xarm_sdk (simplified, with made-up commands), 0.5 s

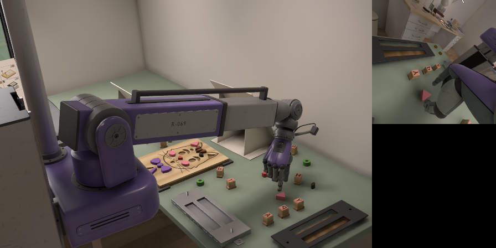R 604 43 59, 0 0 -100, -84 -55 0, 21, tips 15 20 122, 16 75 123, 6 36 87, -9 31 79, -18 32 70. Base. Camera -183 -1002 883, 38 83 -42, 89 -45 -9
arm.set_servo_cartesian([604.2, 42.8, 58.7, 180.0, -0.1, -56.7])
arm.set_gripper_position(192)
arm.move_thumb(15.1, 19.8, 121.6)
arm.move_index(15.6, 75.4, 123.3)
arm.move_middle(6.3, 36.3, 86.7)
arm.move_ring(-8.6, 31.1, 78.7)
arm.move_little(-17.9, 31.9, 70.1)
base.move(0.0, 0.0, 0.0)

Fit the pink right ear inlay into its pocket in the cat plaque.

arm.set_servo_cartesian([603.2, 43.0, 52.5, 180.1, -0.2, -56.8])
arm.set_gripper_position(195)
arm.move_thumb(15.2, 20.2, 121.6)
arm.move_index(15.5, 75.8, 122.8)
arm.move_middle(6.1, 36.5, 86.3)
arm.move_ring(-8.6, 30.9, 78.3)
arm.move_little(-17.5, 32.4, 71.0)
